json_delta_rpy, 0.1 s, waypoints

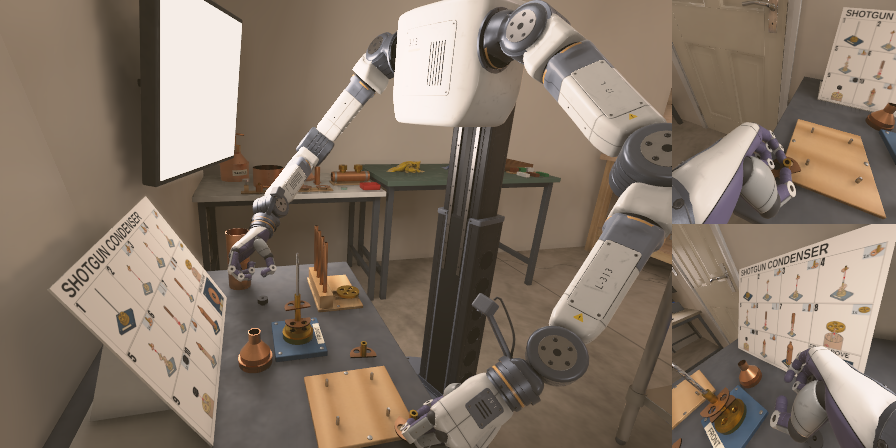R 566 -9 90, -2 77 -64, 100 2 0, 11, tips 17 29 106, 18 65 107, 6 44 74, -10 40 66, -21 39 59. L 487 401 19, 19 -64 -75, -96 -28 0, 1, tips 18 -34 106, 19 -56 108, 6 -43 68, -9 -40 60, -21 -40 54. Base. Camera 815 694 464, -51 -80 -31, -85 53 3

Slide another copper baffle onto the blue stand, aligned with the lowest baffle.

{"right": {"position": {"x": 0.4, "y": 0.0, "z": 0.3}, "rotation": {"roll": 0.1, "pitch": -0.3, "yaw": 0.3}, "thumb": {"thumb_x": 0.0, "thumb_y": -0.2, "thumb_z": 0.1}, "index": {"index_x": -0.1, "index_y": 0.1, "index_z": 0.1}, "middle": {"middle_x": 0.1, "middle_y": 0.1, "middle_z": -0.6}, "ring": {"ring_x": 0.0, "ring_y": 0.1, "ring_z": 0.4}, "little": {"little_x": 0.4, "little_y": -0.7, "little_z": 0.1}}, "left": {"position": {"x": 0.0, "y": 0.0, "z": 18.1}, "rotation": {"roll": -0.5, "pitch": 0.2, "yaw": 0.0}, "grip": 0.00, "thumb": {"thumb_x": 0.4, "thumb_y": -3.8, "thumb_z": -1.5}, "index": {"index_x": 0.7, "index_y": 4.9, "index_z": -2.2}, "middle": {"middle_x": 0.0, "middle_y": 0.0, "middle_z": -3.0}, "ring": {"ring_x": -0.1, "ring_y": -0.1, "ring_z": -1.2}, "little": {"little_x": 0.0, "little_y": -1.0, "little_z": -2.0}}, "base": {"forward": 0.0, "left": 0.1, "turn_left": 0.0}}
